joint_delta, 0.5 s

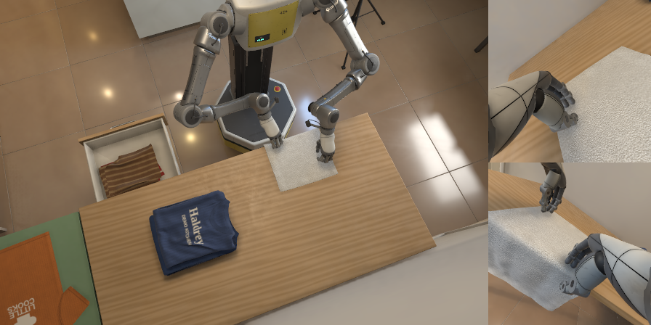R joints 45 45 -98 125 -9 -78 108, 477 -85 815, 15 9 -99, 98 9 15, 39, tips 14 23 134, 25 78 135, 7 78 135, -11 79 131. L joints 40 34 -60 105 20 -74 70, 629 78 843, -5 -9 -100, -100 9 4, 21, tips 16 -34 133, 24 -70 134, 6 -72 135, -12 -73 131. Torso joints 773. Base. Camera 1081 -469 2459, -31 11 -94, 33 94 0

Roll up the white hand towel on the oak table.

R500500500500501501500501t500500500i500500500m500501501 L524478502418526539475507t499505501i501497501m500499500 B500500500
